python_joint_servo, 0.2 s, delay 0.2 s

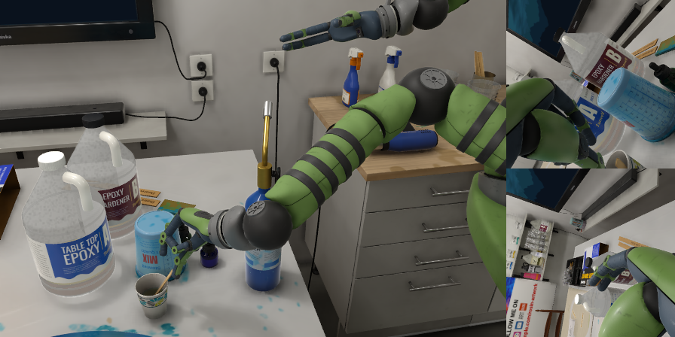R joints -24 -3 5 130 52 -28 50, 587 -55 504, 69 73 1, 66 -62 -43, 118, tips 15 -28 141, 23 110 144, 6 110 144. L joints -42 81 -82 94 -40 -64 48, 827 189 131, 55 6 -83, -63 68 -37, 17, tips 17 -17 147, 15 -67 144, 6 -32 79. Torso joints 534. Camera 609 837 722, 8 -86 -50, -100 -10 0
right.servo_j([-0.423, -0.046, 0.096, 2.272, 0.907, -0.493, 0.868])
right.gripper.move(0.118)
right.move_thumb(0.015, -0.028, 0.141)
right.move_index(0.023, 0.110, 0.144)
right.move_middle(0.006, 0.110, 0.144)
left.servo_j([-0.739, 1.417, -1.436, 1.646, -0.705, -1.110, 0.838])
left.gripper.move(0.017)
left.move_thumb(0.017, -0.017, 0.147)
left.move_index(0.015, -0.067, 0.144)
left.move_middle(0.006, -0.032, 0.079)
torso.move(0.534)

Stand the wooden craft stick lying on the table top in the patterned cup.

right.servo_j([-0.423, -0.045, 0.096, 2.271, 0.909, -0.492, 0.866])
left.servo_j([-0.797, 1.321, -1.521, 1.699, -0.829, -1.145, 0.900])
left.gripper.move(0.019)
left.move_thumb(0.016, -0.014, 0.146)
left.move_middle(0.006, -0.034, 0.082)
